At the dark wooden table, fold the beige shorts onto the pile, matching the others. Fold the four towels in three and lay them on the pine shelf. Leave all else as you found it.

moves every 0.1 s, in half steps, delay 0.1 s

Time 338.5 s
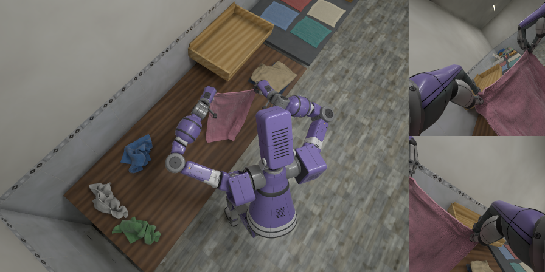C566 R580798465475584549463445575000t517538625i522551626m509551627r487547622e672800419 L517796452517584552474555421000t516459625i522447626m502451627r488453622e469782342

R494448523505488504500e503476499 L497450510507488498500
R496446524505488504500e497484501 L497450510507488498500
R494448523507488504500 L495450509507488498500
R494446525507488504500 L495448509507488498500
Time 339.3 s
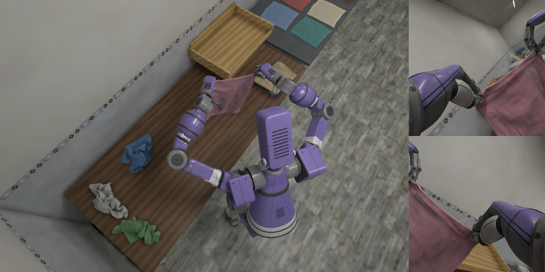C566 R577776475463578551454437563000t517538625i522551626m509551627r487547622e669793420 L515775456510578562488563423000t516459625i522447626m502452626r488453622e471776345

hold
hold
hold
hold
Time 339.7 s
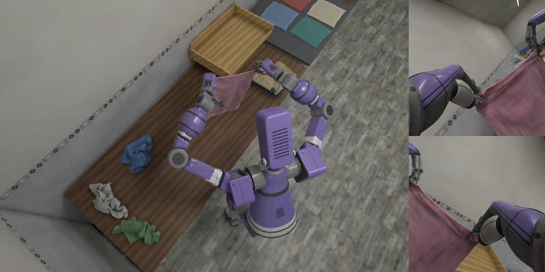C566 R577772477461577550452436560000t517537625i521550626m508550627r487547622e668792421 L514772457508577564490564424000t516459625i522447626m502452626r488453622e472773345

hold
hold
hold
B500499501
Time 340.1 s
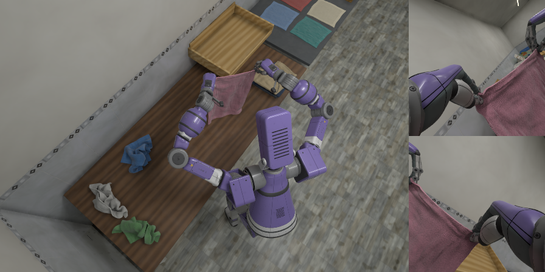C566 R577772477461577550453436560000t517537625i521550626m508550627r487547622e668792421 L514772457508577564490564424000t516459625i522447626m502452626r488453622e472773345

B500496508
B501490521
B502484534
B503478546
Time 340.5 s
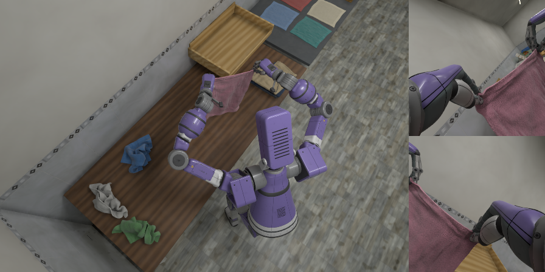C566 R572772477459577549450436558000t517538625i521550626m508550627r487547622e666792426 L511772454505577564493564424000t516459625i522447626m502452626r488453622e475774340

B504474556
B505470565
B505467571
B505466573
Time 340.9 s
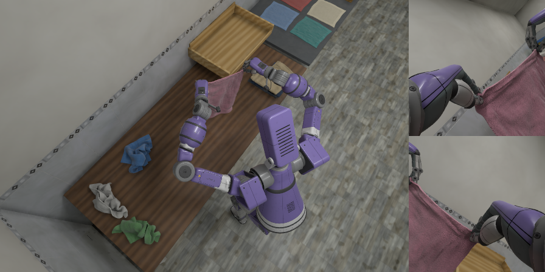C566 R558772477452577542442436550000t517538625i521551626m508550627r487547622e659792440 L501772445495577564505564424000t516459625i522447626m502452626r488453622e481774328

Lt503468484 B505467572
B505468570
B505470566
Lm503510494 B505473559
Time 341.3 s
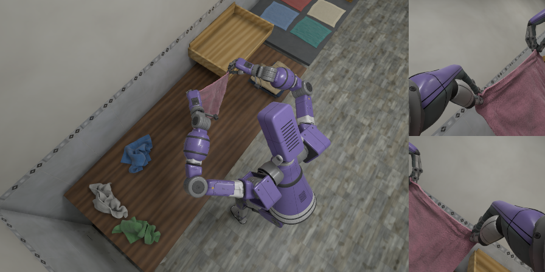C566 R538772472444577530432436536000t517538625i521551626m508550627r487547622e644792458 L489772429481577562522564426000t516459625i522447626m502452626r488453622e495774310

B503478547
B502483535
B501489524
B501496510
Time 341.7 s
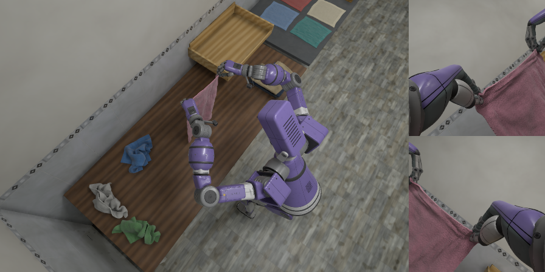C566 R523772467439577521427436524000t517538625i521551626m508550627r487547622e630792470 L482772416472577558533564431000t517459625i522447626m503452627r488453622e508774299

hold
hold
hold
hold
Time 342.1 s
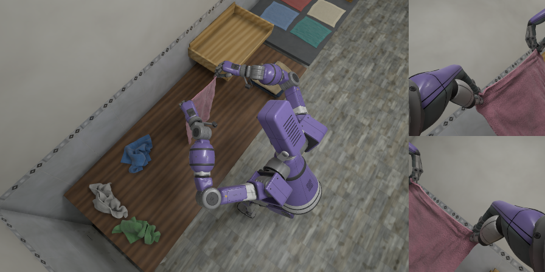C566 R522772466439577520427436524000t517538625i521551626m508550627r487547622e629792470 L481772415471577557534564431000t517459625i522447626m503452627r488453622e508774299

hold
hold
hold
hold
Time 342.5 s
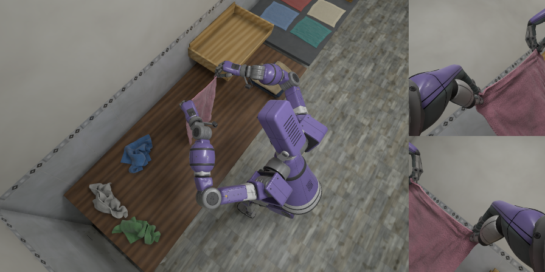C566 R522772466439577520427436524000t517538625i521551626m508550627r487547622e629792470 L481772415471577557534564431000t517459625i522447626m503452627r488453622e508773299

hold
hold
hold
hold
